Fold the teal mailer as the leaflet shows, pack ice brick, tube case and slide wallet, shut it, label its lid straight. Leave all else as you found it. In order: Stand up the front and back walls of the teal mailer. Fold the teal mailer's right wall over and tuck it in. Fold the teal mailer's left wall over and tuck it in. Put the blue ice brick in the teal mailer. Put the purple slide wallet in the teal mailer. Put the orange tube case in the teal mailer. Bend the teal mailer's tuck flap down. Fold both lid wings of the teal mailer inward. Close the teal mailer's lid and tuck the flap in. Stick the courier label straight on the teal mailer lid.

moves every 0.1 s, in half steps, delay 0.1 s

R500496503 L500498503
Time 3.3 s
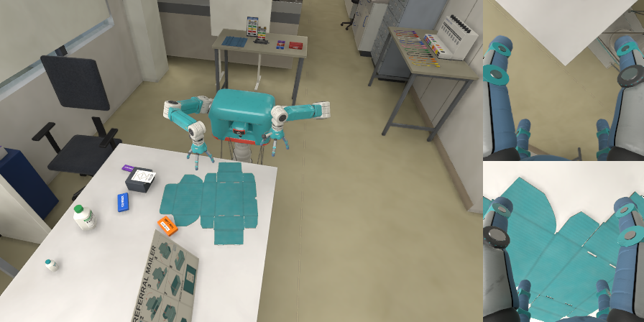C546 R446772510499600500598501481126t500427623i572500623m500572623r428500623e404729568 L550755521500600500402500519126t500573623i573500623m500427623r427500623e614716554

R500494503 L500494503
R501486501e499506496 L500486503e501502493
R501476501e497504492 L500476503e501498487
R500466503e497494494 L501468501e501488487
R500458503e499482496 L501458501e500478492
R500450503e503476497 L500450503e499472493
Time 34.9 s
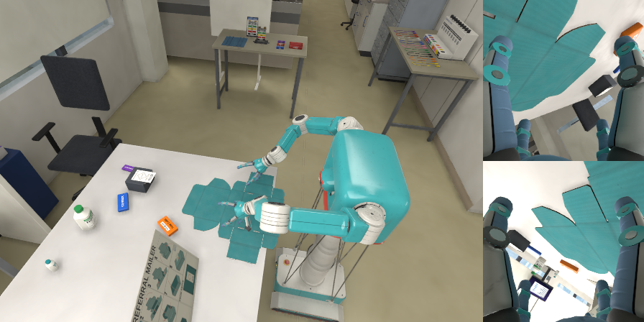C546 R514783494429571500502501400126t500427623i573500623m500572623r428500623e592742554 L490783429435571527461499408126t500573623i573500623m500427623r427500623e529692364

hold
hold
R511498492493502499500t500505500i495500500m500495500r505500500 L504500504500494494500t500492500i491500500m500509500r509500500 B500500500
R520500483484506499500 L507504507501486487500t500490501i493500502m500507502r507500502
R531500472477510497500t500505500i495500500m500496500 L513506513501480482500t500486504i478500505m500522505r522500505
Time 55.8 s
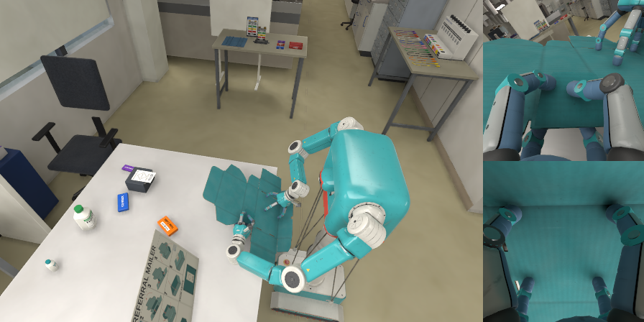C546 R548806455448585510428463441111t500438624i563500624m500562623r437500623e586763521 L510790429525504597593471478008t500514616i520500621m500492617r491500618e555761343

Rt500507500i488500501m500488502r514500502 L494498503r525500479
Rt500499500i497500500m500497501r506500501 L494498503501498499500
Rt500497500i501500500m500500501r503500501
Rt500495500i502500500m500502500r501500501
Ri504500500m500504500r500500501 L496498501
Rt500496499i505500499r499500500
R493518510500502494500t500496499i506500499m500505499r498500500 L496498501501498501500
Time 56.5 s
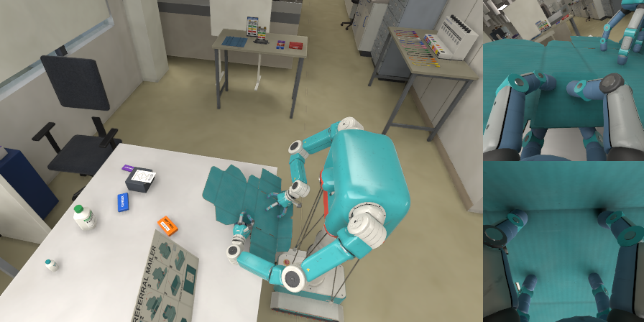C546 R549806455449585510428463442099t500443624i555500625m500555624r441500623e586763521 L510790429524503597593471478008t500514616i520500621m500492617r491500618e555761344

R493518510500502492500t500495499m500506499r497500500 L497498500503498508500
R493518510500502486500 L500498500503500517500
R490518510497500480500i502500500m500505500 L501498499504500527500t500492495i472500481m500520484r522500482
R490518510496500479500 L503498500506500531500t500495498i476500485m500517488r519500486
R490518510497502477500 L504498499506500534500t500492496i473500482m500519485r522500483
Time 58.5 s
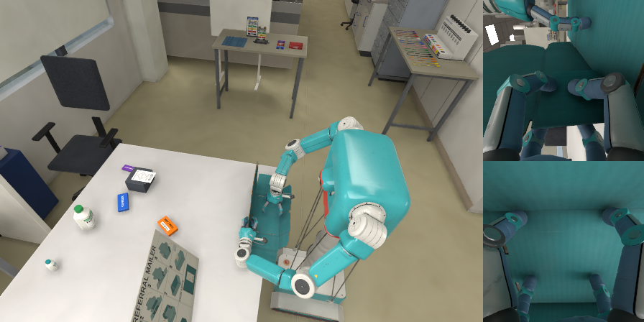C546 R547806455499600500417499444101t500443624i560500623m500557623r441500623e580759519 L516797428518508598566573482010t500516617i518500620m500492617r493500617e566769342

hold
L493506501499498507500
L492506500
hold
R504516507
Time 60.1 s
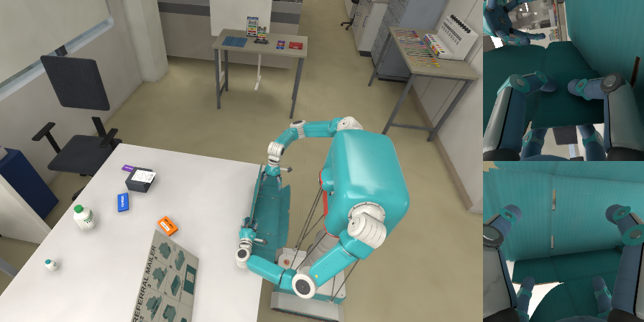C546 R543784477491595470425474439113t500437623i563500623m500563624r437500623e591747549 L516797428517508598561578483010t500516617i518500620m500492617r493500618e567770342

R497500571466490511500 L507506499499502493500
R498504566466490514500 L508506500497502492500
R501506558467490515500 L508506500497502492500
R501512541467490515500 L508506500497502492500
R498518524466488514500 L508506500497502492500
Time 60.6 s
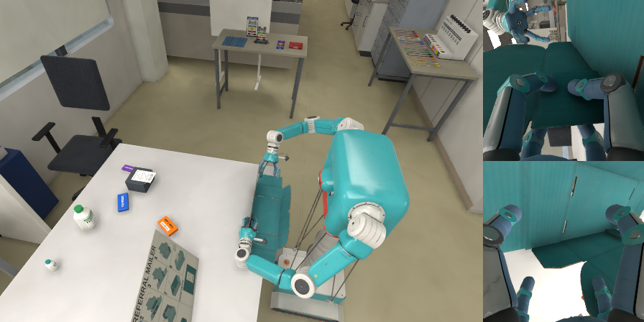C546 R542784494486581444434450444113t500437623i563500623m500563624r437500623e613748562 L516797428518508598565574482010t500516617i518500620m500492617r493500618e566769342

R500522511467488513500
R501522504470490513500 L507506499499500496500
R503518500476494510500
R501512499484496507500
R501504499
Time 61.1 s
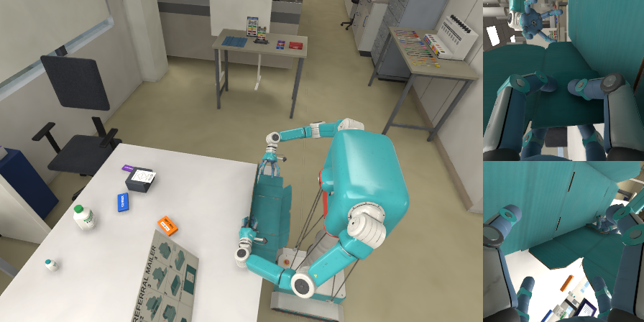C546 R542790498484558420446427458113t500437623i563500623m500563624r437500623e621756558 L516797428519508598568571481010t500516617i518500620m500492617r493500618e566769342

R501500499499498501500
hold
hold
R494498483 L507508499
R487498465 L507510499
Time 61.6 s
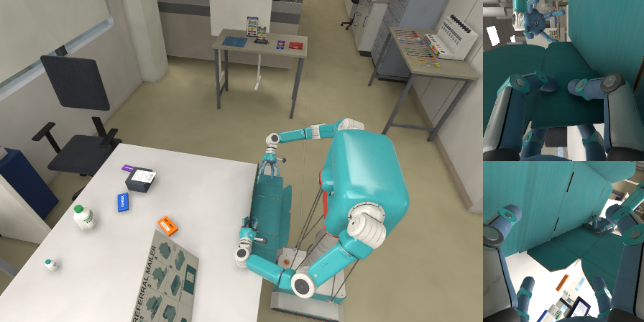C546 R542791498484555418448425459113t500437623i563500623m500563624r437500623e621757557 L516797428519508598568571481010t500516617i518500620m500492617r493500618e566769342

R485500448500498500500 L506512497
R490500442 L506514497
R514500446
R538498453
R550500454
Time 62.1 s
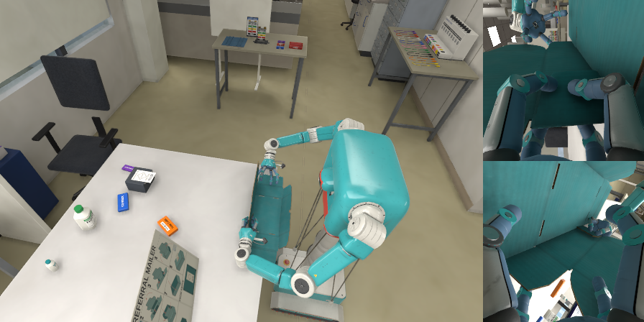C546 R541791485485555418449425459113t500437623i563500623m500563624r436500623e617760553 L516797428519507598568571482010t500516617i518500620m500492617r493500618e566769342

R544498445
R529498435r504500501
R512498429
R489498432500498500500r505500501
R471498439
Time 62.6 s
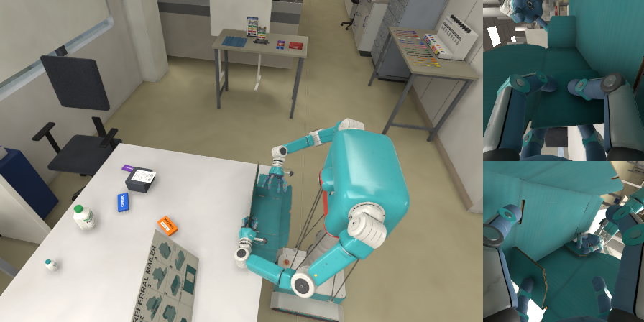C546 R550791470484555418448425459113t500437623i563500623m500563624r434500623e620764550 L516797428519508598568571482010t500516617i518500620m500492617r493500618e566769342

R456498453
R455498466
R472498486r501500500
R496498504
R530498527r499500500
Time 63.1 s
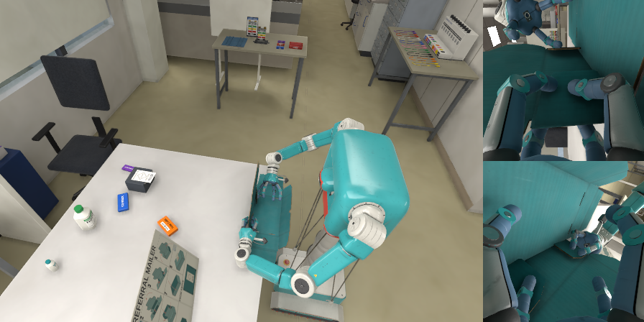C546 R541791459485555418449425459113t500437623i563500623m500563624r439500624e609766543 L516797428519507598568571482010t500516617i518500620m500492617r493500618e566769342

R554498548499500501500r498500499
R558498572496500501500r497500499
R552498589494498503500
R550500596490498507500r498500500
R556502591486496508500
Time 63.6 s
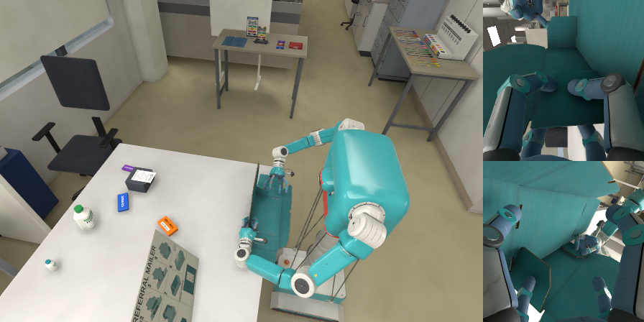C546 R551791471485554417449424460113t500437623i563500623m500563624r438500623e624763552 L516797428519508598568571482010t500516617i518500620m500492617r493500618e566769342

R572504572484496510500
R586504550483496511500
R597504522486496508500
R605504500491498506500
R609504491494498503500
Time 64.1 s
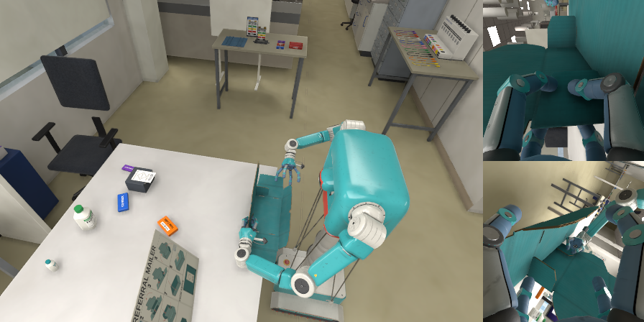C546 R573792490484540410458415470113t500437623i563500623m500563624r436500623e650759557 L516797428519508598568571482010t500516617i518500620m500492617r493500618e566769342

R608504492494498503500
R591504492496498504500
R569502493497498503500
R538500496
hold
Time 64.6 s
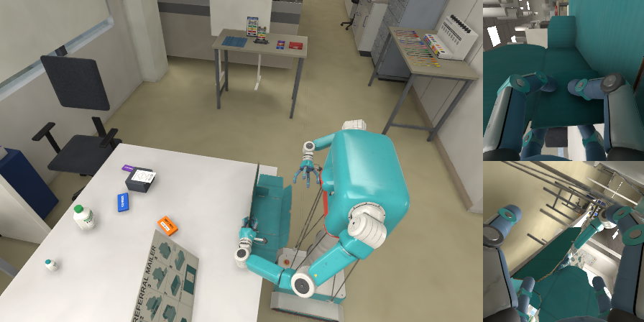C546 R599793488484536408461412473113t500437623i563500623m500563624r437500623e674751554 L516797428519508598568571482010t500516617i518500620m500492617r493500618e566769342

hold
hold
hold
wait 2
R497500500
hold
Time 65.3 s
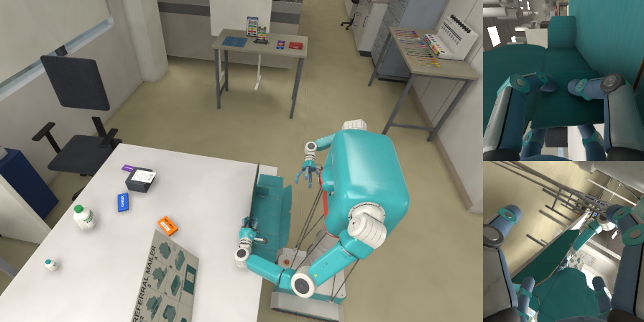C546 R600793488484535408461412473113t500437623i563500623m500563624r437500623e675751553 L516797428519508598568571482010t500516617i518500620m500492617r493500618e566769342

hold
hold
R492498480e490508499
R480498457e479520496
R469498443e466534491
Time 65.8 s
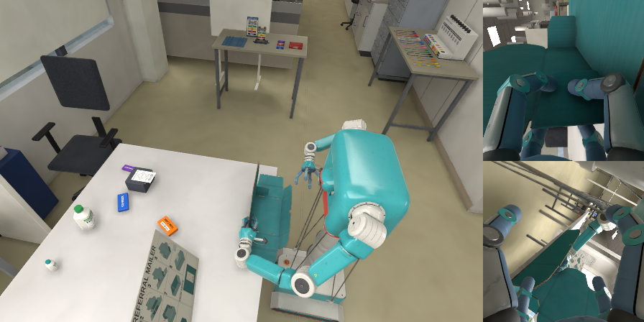C546 R599793485484535408461412473113t500437623i563500623m500563624r437500623e674752553 L516797428519508598568571482010t500516617i518500620m500492617r493500618e566769342

R462498445e460538489
R451496467e452534494
R438496491500502500500e443528500
R431498501
R432498497
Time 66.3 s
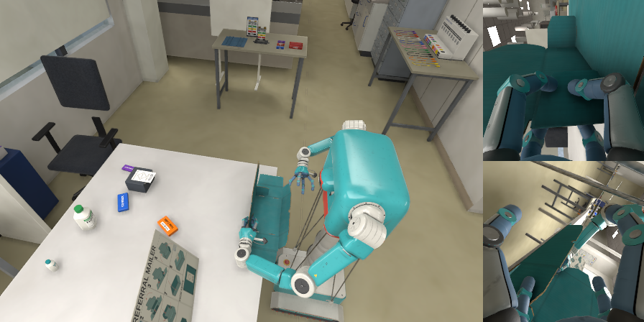C546 R586793477483535408461412473113t500437623i563500623m500563624r437500623e662760551 L516797428519508598568571482010t500516617i518500620m500492617r493500618e566769342

R436498481
R445498464
R459498447r497500500
R476498436
R496498434r497500499
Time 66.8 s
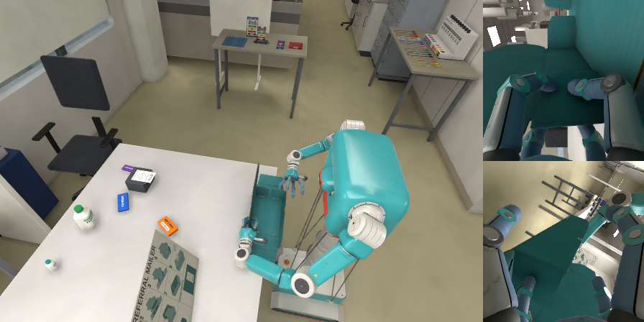C546 R571794468483535408461412473113t500437623i563500623m500563624r437500623e646767548 L516797428519508598568571482010t500516617i518500620m500492617r493500618e566769342

R513498436
R521498456
R517498483r501500500
R496498524r502500501
R477498559r503500501
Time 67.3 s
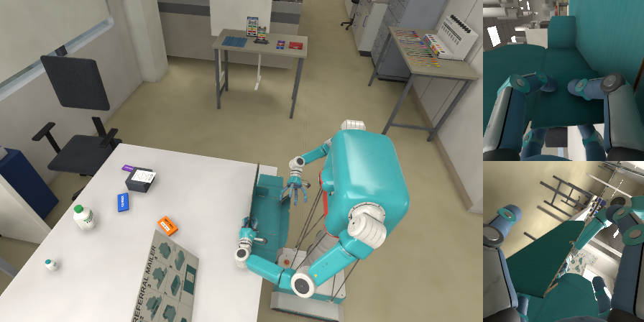C546 R574793458483535408461412474113t500437623i563500623m500563624r434500622e645771544 L516797428519508598568571482010t500516617i518500620m500492617r493500618e566769342

R481498589r503500501
R497498599
R508496599497502494500
R508490593496504484500
R507486586494508475500
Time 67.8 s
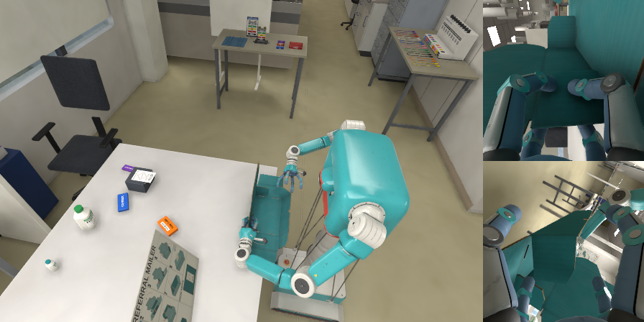C546 R572793482483535408458413475113t500437623i563500623m500563624r437500623e648764552 L516797428519508598568571482010t500516617i518500620m500492617r493500618e566769342

R505482579492512469500
R505480576492512466500
R505480574492512466500
R504484564494510472500
R503488548494508477500
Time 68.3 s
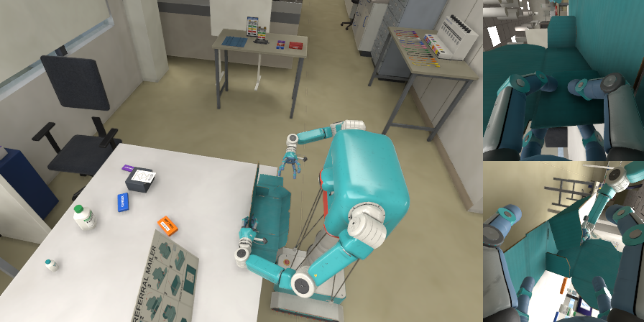C546 R574789503483534407432428486113t500437623i563500623m500563624r437500623e652755560 L516797428519508598568571482010t500516617i518500620m500492617r493500618e566769342

R501492527
R501496507499502496500
hold
hold
R507516518t500495500i505500500m500505500r495500500
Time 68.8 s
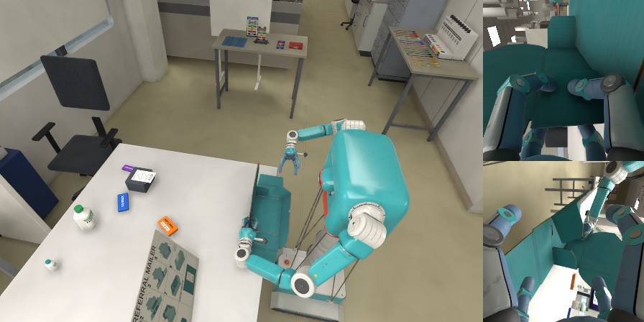C546 R574787508483533407426433490113t500437623i563500623m500563624r437500623e653752562 L516797428519508598568571482010t500516617i518500620m500492617r493500618e566769342

R515538535499500501500t500493500i507500500m500507500r493500500
R521560547
R520576545497500500500i502500500e492520486
R514590531
R506596517
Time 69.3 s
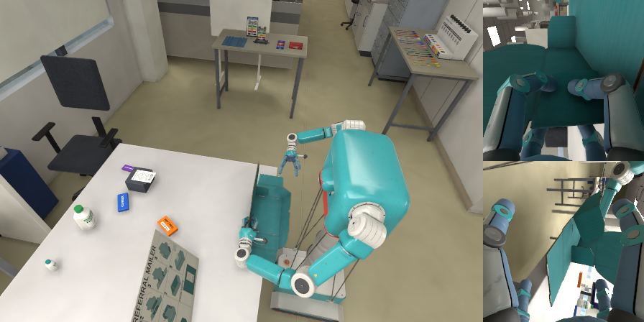C546 R579802517483531407426433491126t500430623i570500623m500570623r430500623e653755559 L516797428519508598568571482010t500516617i518500620m500492617r493500618e566769342

R501598504
R499592496
R496570479
R495544463
R490510453
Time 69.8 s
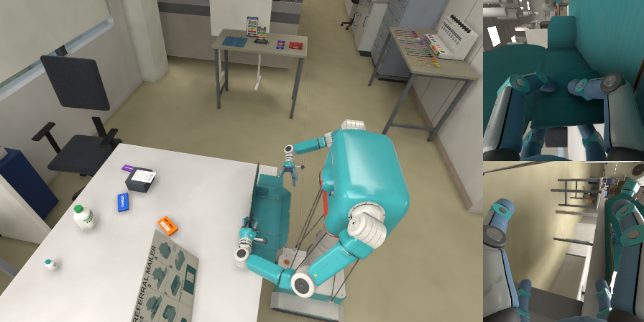C546 R579825516483531406427433491126t500429623i570500623m500570624r430500623e644766551 L516797428519508598568571482010t500516617i518500620m500492617r493500618e566769342

R490482450501500501500
R493454462504500504500e528486514
R496434476507502504500e534474526
R494426480510504507500e539468526
R492426475514506514500e538470521
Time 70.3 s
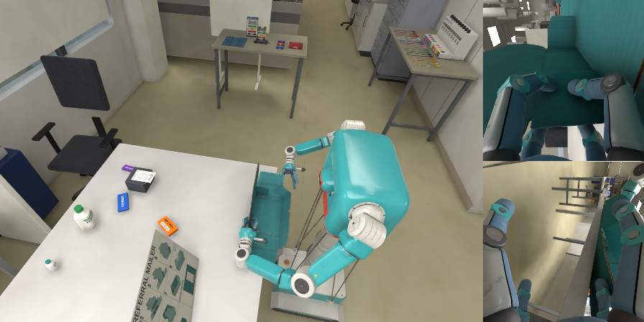C546 R577816506482535408428431489126t500429623i570500623m500570624r430500623e649765551 L516797428519508598568571482010t500516617i518500620m500492617r493500618e566769342

R489434472518508518500m500500499
R487442470521508521500m500501499
R485452470525508523500
R483462472527510524500m500504498
R479470476525510526500 L508514497
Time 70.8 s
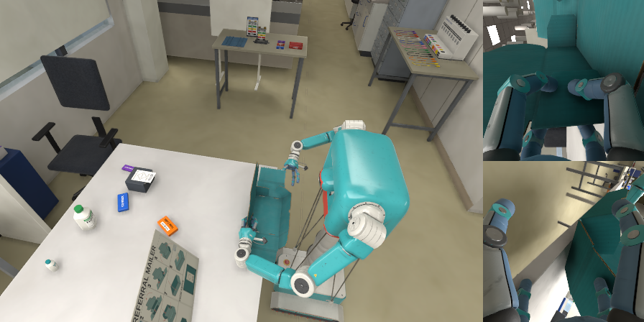C546 R573802499468548418440423479125t500429623i570500623m500568624r432500624e657757556 L516797428519507598569570481010t500516617i518500620m500492617r493500618e565769342

R476478479525510526500m500504498
R477482480527510524500m500504499
R479482479525510526500m500504499
R478484469518506524500
R476486456510502521500
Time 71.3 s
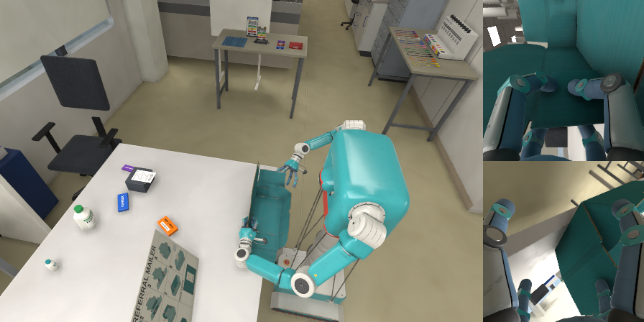C546 R567797494450555433456417466126t500430623i570500623m500570623r430500623e659756557 L516797428519507598568571482010t500516617i518500620m500492617r493500618e566769342

R476490442500498517500m500502500
R479494433494496511500e482548456
R483496435494500503500m500501500e486550446
R490498442499508493500
R497498455506516483500m500499500
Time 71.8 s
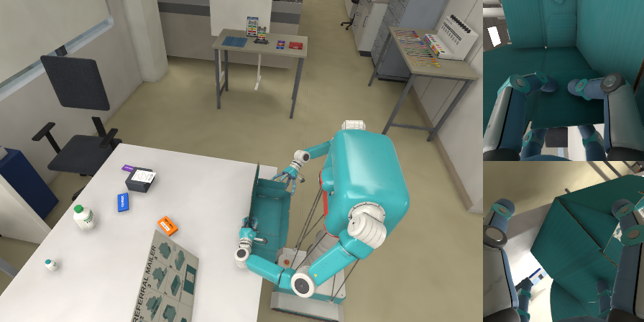C546 R561795478443548434466413466126t500429623i570500623m500572623r430500623e656767546 L516797428519507598568571482010t500516617i518500620m500492617r493500618e566769342

R500498466511522477500
R500498475513522479500m500498501
R500500480510518484500m500498501
R499500490507512490500m500498501
R500500497m500498501
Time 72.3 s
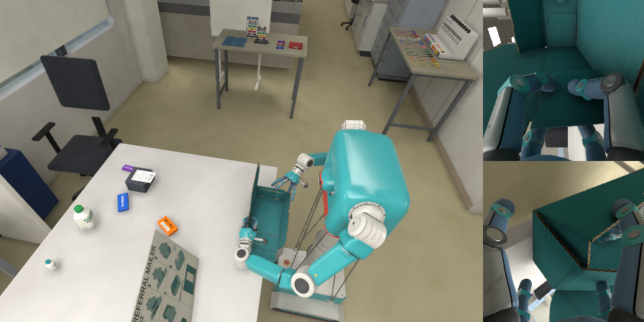C546 R561794471441561448448421467126t500429623i570500623m500571623r430500623e656777529 L516797428519507598568571482010t500516617i518500620m500492617r493500618e566769343

hold
Rm500498501
Rt500505500i495500500r503500500
Rt500508501i485500503r514500503
Rt500509502i481500504r519500504
Rt500509501i481500503r519500503
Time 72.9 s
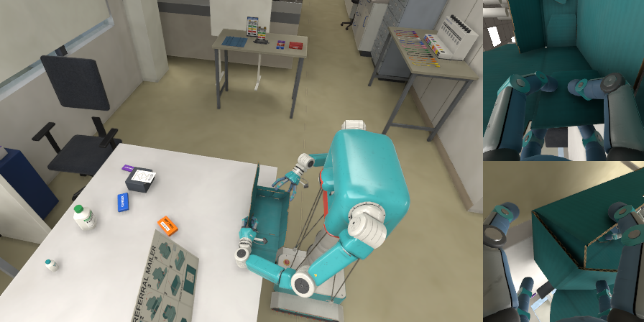C546 R561794471440562449447422467122t500435624i564500624m500571623r437500625e656778527 L516797428519507598568571482010t500516617i518500620m500492617r493500618e566769343

Rt500508501i481500502r519500502
Rt500506500i481500501r519500500
Rt500506499i482500500r518500499
Rt500506499i482500499r518500498
Rt500506499i482500498r517500497
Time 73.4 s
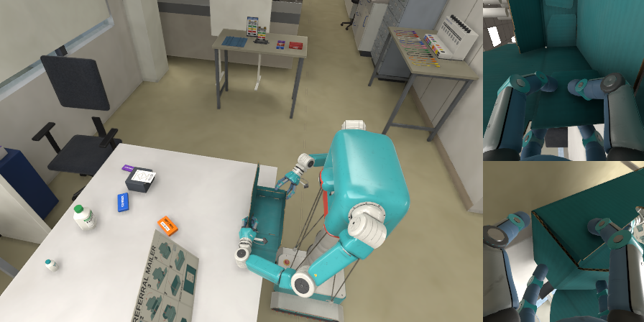C546 R561794471440562449447422467111t500447624i542500627m500571623r465500627e656778527 L516797428519507598568571482010t500516617i518500620m500492617r493500618e566769343

hold
Ri483500497r507500497
Ri482500496
R499502501
Ri489501497m500497501
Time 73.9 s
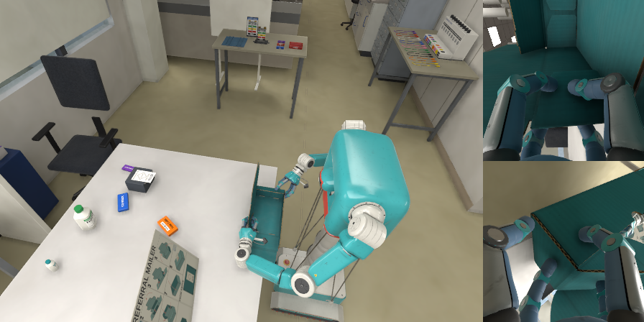C546 R561794471441562449446422467106t500452624i529500626m500571623r480500623e656778527 L516797428519507598568571482010t500516617i518500620m500492617r493500618e566769342

Ri495501498m500496501
Ri484500495m500498501
hold
hold
Ri488500496m500496501
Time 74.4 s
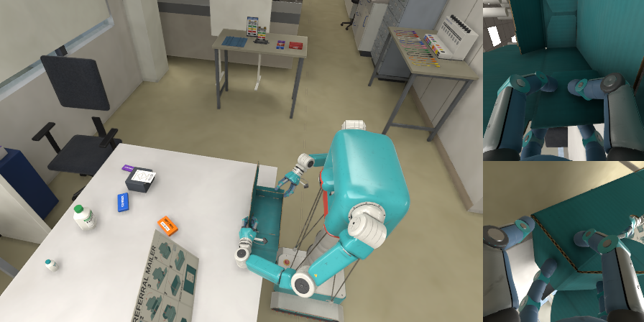C546 R561795471441562449446422467107t500452624i525500625m500572623r480500623e656778527 L516797428519507598568571482010t500516617i518500620m500492617r493500618e566769342

Ri490501497m500495502r502500501
Ri490501497
hold
Rr501500500
Rr501500499
Rr501500498
hold
Rr501500498
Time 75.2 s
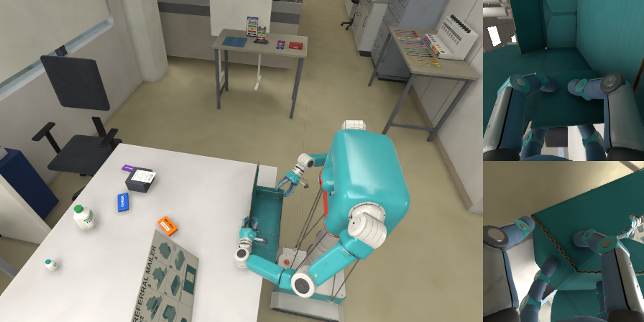C546 R561794471441562449446422467107t500452624i524500625m500572623r480500623e656778527 L516797428519507598568571482010t500516617i518500620m500492617r493500618e566769342

hold
Ri489500497
Rr500500501
hold
Ri489500497r500500503
hold
Rr500500502
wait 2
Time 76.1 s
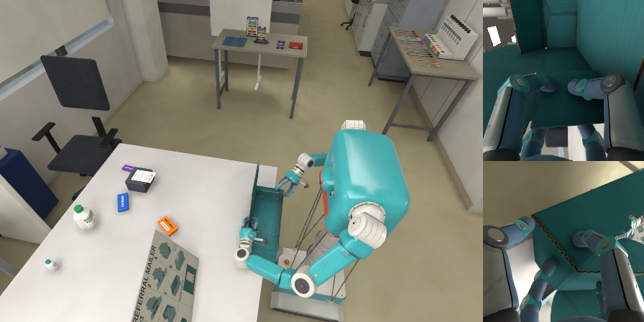C546 R561794471441562449446422467107t500452624i523500626m500572623r479500625e656778528 L516797428519507598568571482010t500516617i518500620m500492617r493500618e566769342

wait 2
R496502499507500493500t500504499i494500497m500495500r505500498
R497504497514498486500
R497504497521498479500t500505500i494500498m500494500
R497506494527498473500t500505500i495500498m500492501
R497506494530500470500t500505500i497500499m500491502r503500499
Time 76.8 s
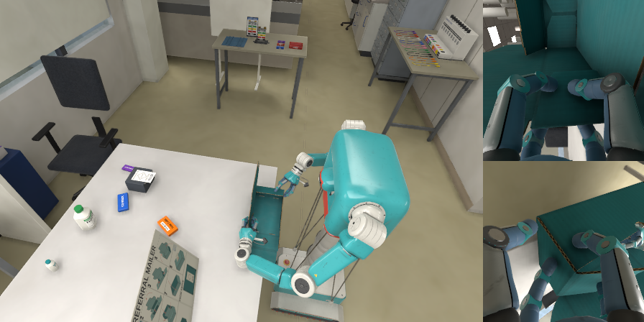C546 R561795471447571454440430461103t500455623i522500624m500572621r480500624e650779527 L516797428519507598568571482010t500516617i518500620m500492617r493500618e566769342

R496508496531500472500t500505500m500491502e419512476
R496508496531500475500t500505500m500491502
R496510496533500476500t500505500m500496501
R496514496535502479500t500505500m500498501
R496514496537502480500t500505500
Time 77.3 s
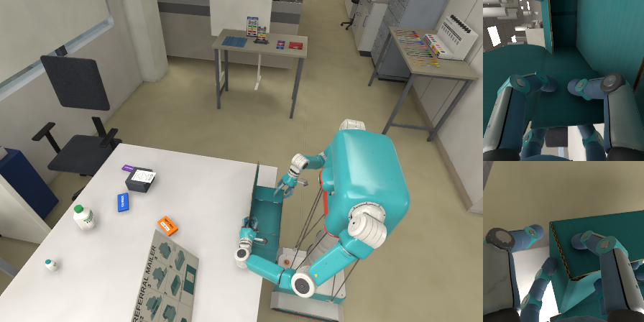C546 R561797471467592479427461444089t500464623i521500624m500566622r482500624e630782522 L516797428519507598568571482010t500516617i518500620m500492617r493500618e566769342

R499514496534504486500t500505500
R500514497530504490500t500505500
R499512499520504494500t500505500
Rt500505500
Rt500505500
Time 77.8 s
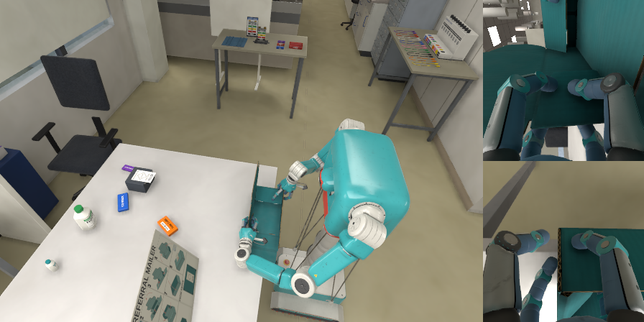C546 R561799470474597502423480440083t500471623i521500624m500568622r482500624e618781516 L516797428519507598568571482010t500516617i518500620m500492617r493500618e566769342

Rt500505500
Rt500505500
Rt500505500
R497504500t500505500
Rt500505500
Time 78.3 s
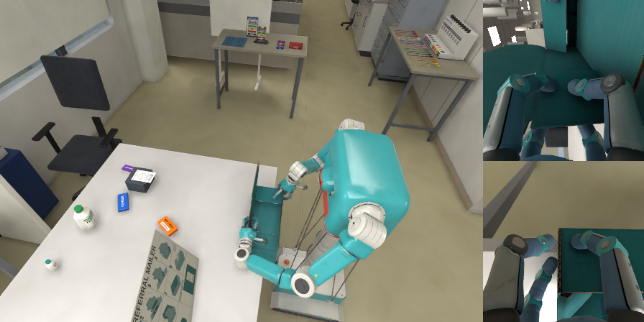C546 R561799470474597502422481440076t500478623i521500624m500568622r482500624e618781516 L516797428519507598568571482010t500516617i518500620m500492617r493500618e566769342

Rt500505500
Rt500505500
Rt500503500
Rt500511494i482500491m500476503r518500491
Rt500521486i468500479m500456500r532500478
Rt500527478i458500466m500443492r539500466
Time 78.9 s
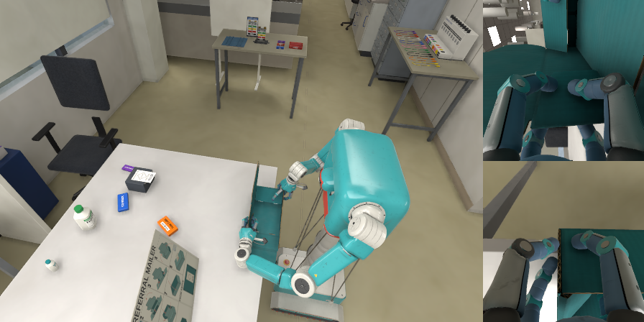C546 R561800470474597502422481440068t500485623i521500624m500566622r484500623e618781516 L516797428519507598568571482010t500516617i518500620m500492617r493500618e566769342

Rt500524481m500458493r535500469
Rt500517486i467500473m500470491r529500474
Rt500515490i474500479m500484495r529500475
R493492490497498503500t500519488i470500476m500489494r533500473
R494494491499492504500t500520488m500488493
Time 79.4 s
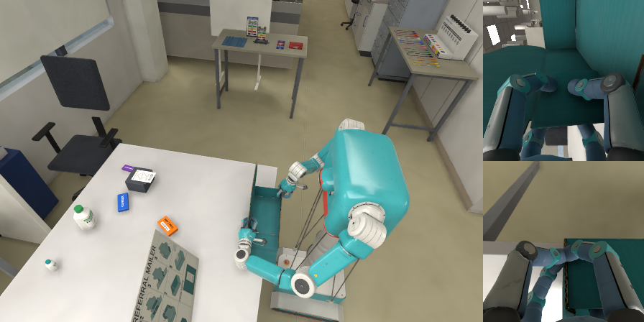C546 R562801471476597504422483440010t500497616i506500617m500520620r494500618e618781517 L515797427518508598568571482010t500516617i518500620m500492617r493500618e566769342

R494494494500482506500t500522486i469500474m500487492r535500470
R497496497503474506500t500524483i467500471m500486491r536500467
R499496499503468506500t500525482i466500469r537500465
R499498501504466504500t500526480i464500467m500486491r538500463
R499496504506466503500t500527479r539500462
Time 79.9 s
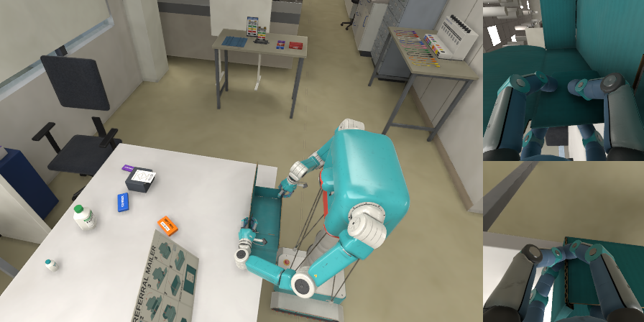C546 R562801472473596502434483427008t500497620i506500621m500518619r494500622e617779521 L515797427518508598567572482010t500516617i518500620m500492617r492500618e566769342

R497496506506466500500t500527479i464500466r542500462
R497498506507466499500t500527478i463500464r546500462
R496498507508466500500t500528478i462500463m500486492r548500461
R496500507508466500500t500529477i461500462m500485491r549500457
R494500506507468499500t500531475i459500461r549500453
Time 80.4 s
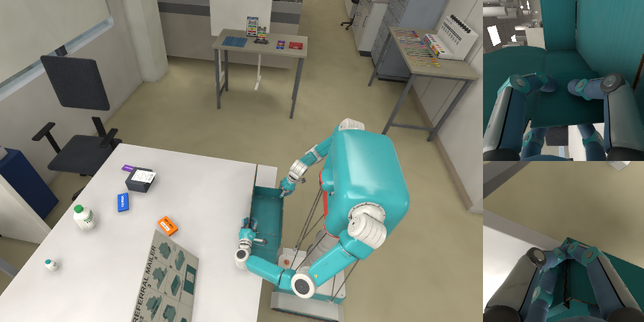C546 R562800473473596499459488409006t500498622i504500623m500518618r495500626e613776528 L515797427518508598567572482010t500516617i518500620m500492617r493500618e566769342

R496502504507470499500t500532474i454500461m500484490r550500451
R499502504504478501500i453500460
R500502503503486503500i450500456m500483490r550500450
Ri450500453
R501504501t500531472i449500451
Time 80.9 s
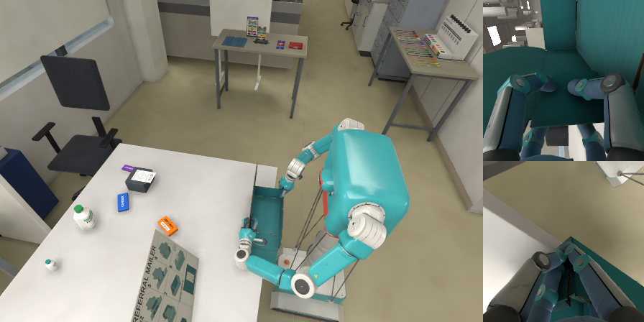C546 R561800473477597499476493403006t500499624i506500627m500518618r495500627e609773531 L515797428518507598567572482010t500516617i518500620m500492617r493500617e566769342

R501504501501494507500t500530475i451500454m500483491r549500453
Rt500516490i472500483m500492496r529500483
Rt500499500i501500500m500500501r499500500
R499508501503492506500t500499499i503500498m500501500r496500498
R494514503506490503500t500498499i504500498m500502500
